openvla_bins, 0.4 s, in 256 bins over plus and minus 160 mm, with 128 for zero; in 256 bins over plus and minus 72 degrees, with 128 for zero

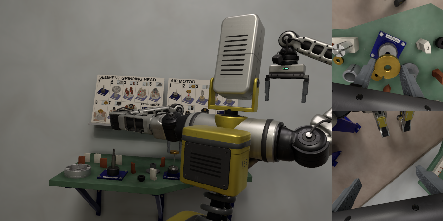R 431 -43 882, -5 100 7, -81 -8 58, 110. L 42 203 1224, -5 100 7, -99 -4 -12, 49. Base. Camera 418, 5 -100 -7

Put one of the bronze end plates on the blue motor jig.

128 128 128 128 128 128 255 127 137 129 128 128 128 91 128 128 128
